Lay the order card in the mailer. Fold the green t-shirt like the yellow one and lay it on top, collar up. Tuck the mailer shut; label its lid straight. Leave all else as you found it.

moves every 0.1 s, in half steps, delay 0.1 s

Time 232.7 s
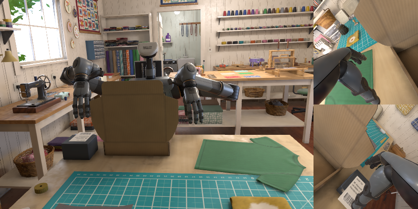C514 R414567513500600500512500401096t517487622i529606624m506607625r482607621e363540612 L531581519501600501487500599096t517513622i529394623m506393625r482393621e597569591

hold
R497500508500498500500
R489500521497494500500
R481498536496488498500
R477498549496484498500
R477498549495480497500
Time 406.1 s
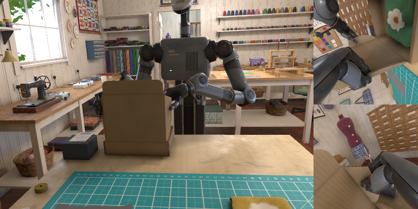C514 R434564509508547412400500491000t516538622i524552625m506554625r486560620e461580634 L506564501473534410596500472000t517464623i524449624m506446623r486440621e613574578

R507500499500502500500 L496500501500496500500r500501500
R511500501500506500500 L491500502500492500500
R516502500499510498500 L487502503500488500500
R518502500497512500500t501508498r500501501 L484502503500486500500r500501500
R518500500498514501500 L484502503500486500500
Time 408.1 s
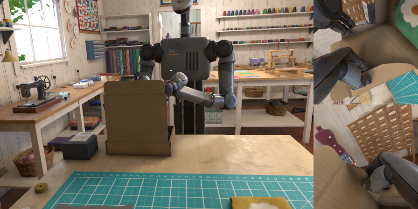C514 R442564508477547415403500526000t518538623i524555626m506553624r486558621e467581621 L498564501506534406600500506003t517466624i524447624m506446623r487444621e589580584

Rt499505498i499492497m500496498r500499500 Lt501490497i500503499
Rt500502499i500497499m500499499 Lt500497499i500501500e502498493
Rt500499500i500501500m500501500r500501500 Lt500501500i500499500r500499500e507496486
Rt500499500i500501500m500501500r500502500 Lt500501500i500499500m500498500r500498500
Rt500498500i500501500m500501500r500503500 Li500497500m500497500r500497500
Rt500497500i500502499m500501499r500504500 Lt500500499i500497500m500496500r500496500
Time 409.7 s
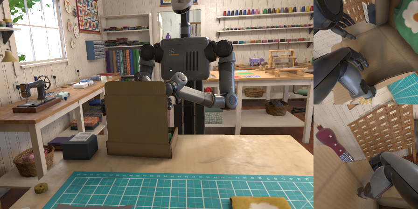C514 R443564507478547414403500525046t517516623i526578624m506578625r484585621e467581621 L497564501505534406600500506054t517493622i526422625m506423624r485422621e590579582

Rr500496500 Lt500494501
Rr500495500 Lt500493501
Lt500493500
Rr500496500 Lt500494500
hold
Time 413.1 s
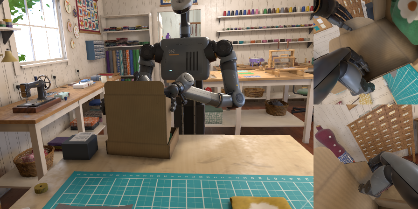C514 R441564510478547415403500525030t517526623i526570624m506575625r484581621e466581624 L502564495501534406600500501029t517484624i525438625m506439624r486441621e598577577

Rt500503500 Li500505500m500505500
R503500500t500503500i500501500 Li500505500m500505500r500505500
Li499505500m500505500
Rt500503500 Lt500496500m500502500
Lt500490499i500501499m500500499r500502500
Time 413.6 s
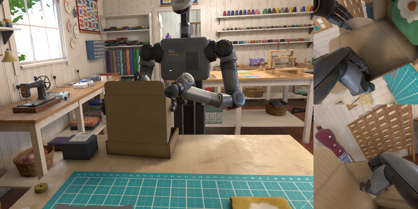C514 R442564510478547415403500525026t517531623i526572624m506575625r484581621e467581624 L502564495501534406600500501022t517484624i524446625m506446625r487448621e598577577

Rt500503500 Lt501486498i500503498m500500499
Rt500503500 Lt501484497i500505497m500502498
Li500504498m500502499
Rt500503500 Lt501489498i500505499m500504499r500503500
Ri500501500
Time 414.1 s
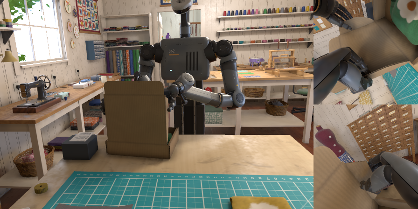C514 R442564510478547415403500525022t517535623i526572624m506575625r484581621e467581624 L502564495501534406600500501003t517470622i524451622m506448623r487450621e598577577

Rt500503500 Li500504500m500503500r500502499
Rt500503500 Lt500492498i500504499m500503500r500503498
Li500505499m500503500
Rt500503500 Lt501491498m500503500r500502499
Rt500503500 Lt501490498i500505499m500503500
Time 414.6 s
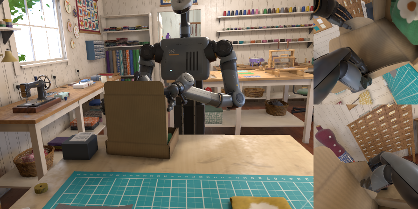C514 R442564510478547415403500525019t517539623i526573624m506575625r484581621e467581624 L502564495501534406600500501000t517469622i523454623m506452623r487451621e598577577

Rt500503500 Lm500503499r500501500
Rt500499500 Lt501488497i500505498m500504499
Rt500502499i500498500m500498500 Lt501487497i500506498
Rt501506497i500495499m500496499r500499500
Rt501510496i499493499m500495499r500498500
hold
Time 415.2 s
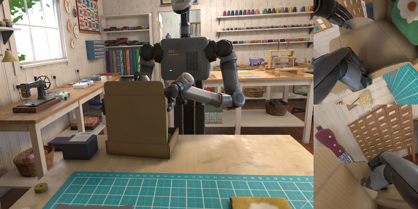C514 R442564510478547415403500525014t517543623i526571624m506575625r484581621e467581624 L502564495501534406600500501000t517469623i523455623m506453625r487451621e598577577

hold
Rt500502499r500498500
Rm500498499
Rt500501500
Rt500499501m500499500r500499500
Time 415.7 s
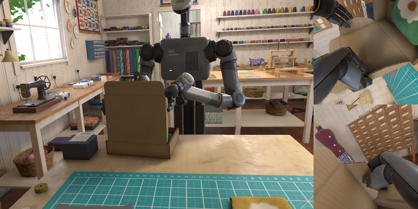C514 R441564510478547415403500525002t518551619i525567624m506571624r485578621e467581624 L502564495501534406600500501000t517469623i523455623m506453624r487451621e598577577

Rt500497501i500499500
R502498499t500498501 Lt502486496m500504498
R503498497t500500501r500499500 L497500503500502500500
R506498498t500502499i500498499 L495500504
R506500498500502500500t500504498i500497499m500498499r500499500 L495500504500502500500r500502499
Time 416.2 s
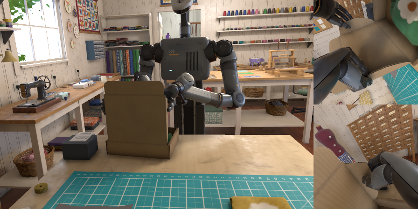C514 R442564510478547415403500525004t518549621i525567624m506571624r485577621e467581624 L502564495500534406600500500000t517469623i523455623m506453624r487452621e598577576

R504500499r500499500
Ri500496500r500499500
Rt500501500m500498500r500499500
R500500500r500499500 L500500500
Rr500499500
R502500499t501502500r500499500 L498500501
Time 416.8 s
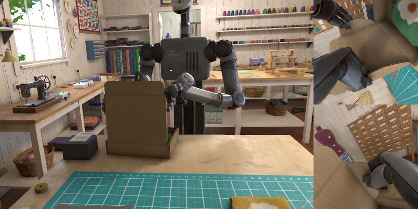C514 R442564510477547415403500526001t518551620i525567624m506570624r485575621e467581623 L502564495500534406600500500000t517469623i523455623m506454624r487453620e598577576

R506500498i500496499r500499500 L497500505500502500500
R507500496r500499500e493498492 L495500507500504500500
R509500495500502500500t500503499m500498500r500499500e489496491 L494500508500504500500
R510500494i500495499r500499500e495496488 L492498507500504500500
R510498494500502500500r500499500e499498490 L492498507500506500500
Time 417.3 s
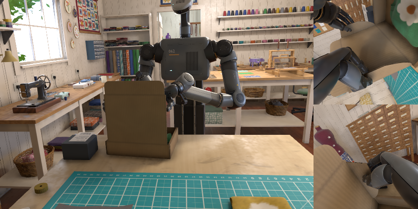C514 R444564509476547415404500527000t518552620i525567624m506569624r485574621e466581622 L501564496498534406600500497000t517469623i523455623m506454624r487453620e599577576

R510498494i499493498m500498499r500499500e495498488 L492500507
R509500492r500499500e492496488 L492500507501504502500
R511500491500500500500r500499500e495496488 L491498508501506502500
R509500492500502500500r500499500 L491498508
R509500492m500499500r500499500 L491500508500504500500
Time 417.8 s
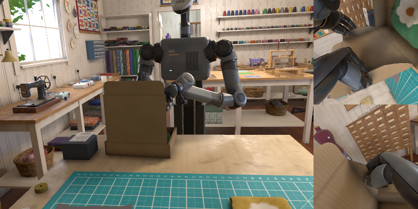C514 R446564508475547415404500529001t518552620i526569625m506569624r485573621e465580620 L500564497494534406600500494000t517470623i523455623m506455624r487453620e600576575

R511500491i499491498 L491500508500506500500
R511500488500500500500r500499500 L490500506
R511500488 L490500506500506500500t503485496
R509500489r500499500
R508500491500500500500 L491500505501504502500i500503499
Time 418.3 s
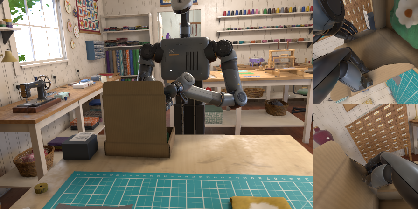C514 R447564506473547416405500530002t518551620i526571625m506569624r485571621e466580617 L498564498491534406600499491000t517472624i523455623m506456623r487453620e600576575

R509500492i499489498r500499500 L491500505501504502500
R508500493 L491500505
Rr500499500
Rm500499500
hold
Ri499487497r500499500
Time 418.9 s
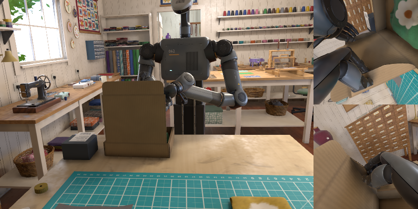C514 R447564504472547416405500531003t518551620i526572625m506569624r485570621e467580615 L498564498491534406599500490001t517472624i523454623m506456623r487453620e600575574

R506500498 L493500504501504502500t502483495m500499500
R510500496e493496495 L493500504501506502500
R513500494i499488497r500499500e488494492 L491500502501508502500i500505498m500501500
R513500494m500499500 L490500501501508502500
R515500492 L490500501500508503500
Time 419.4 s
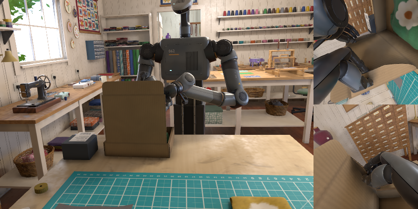C514 R448564504472547416405500531004t518551621i526574625m506570625r485569620e465579614 L497564498488535407599500487002t517474624i523454624m506456623r487453620e601575573

R515500492i499486497r500499500
R513500494 L493500501500504500500
Ri499486497
hold
R504500499500496500500
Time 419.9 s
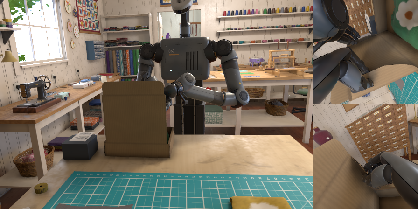C514 R449564503472547416405500531005t518551621i526575625m506571625r486568620e466579613 L497564498486534407599500485003t517475624i523454624m506457623r487453620e602574572

R501500502500494500500i499485497 L495500504
R498500504499492498500i499484497 L500500506
R494498505499490498500 L501500507501500502500
R492498507500490500500 L502500506
R491498508500490500500 L502498506500500500500
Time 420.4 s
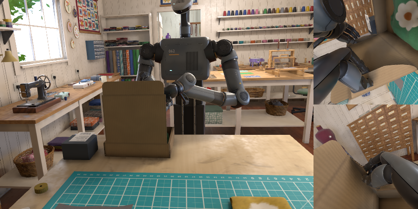C514 R448564504477547415404500526004t518551621i526573625m506569625r486568620e464579616 L498564499486535407599501485002t517474624i523454623m506457623r487453620e603574573

R491500508500490500500 L504498507t503481495i500503499m500499500
R491500508500488500500t501505498 L505500506
R489500509500488500500t501504498i499489497m500498498 L505500506
R491500508500490500500 L504500505
R494498505500492500500m500498499 L503500503
